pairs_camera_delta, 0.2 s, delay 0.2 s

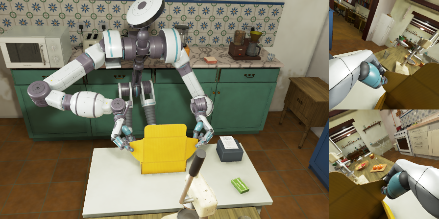R -163 193 1318, 66 74 -12, -60 42 -69, 0, tips 20 50 152, 25 68 154, 9 54 83. L 163 178 1365, -54 78 -30, -79 -35 50, 0, tips 20 -51 152, 25 -68 155, 9 -54 82. Base. Camera 1034, 4 -85 -53

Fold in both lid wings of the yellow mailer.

R: position x=+18 y=-11 z=+20 rotation rx=-3.8 ry=+13.1 rz=+5.0 thumb thumb_x=+5 thumb_y=+16 thumb_z=-6 index index_x=+4 index_y=-20 index_z=-8 middle middle_x=+0 middle_y=+1 middle_z=-4 | L: position x=-22 y=-8 z=+15 rotation rx=-2.9 ry=-12.6 rz=-5.8 thumb thumb_x=+5 thumb_y=-19 thumb_z=-7 index index_x=+4 index_y=+21 index_z=-9 middle middle_x=+0 middle_y=-1 middle_z=-3 | base forward=+0 left=+0 turn_left=+0.0
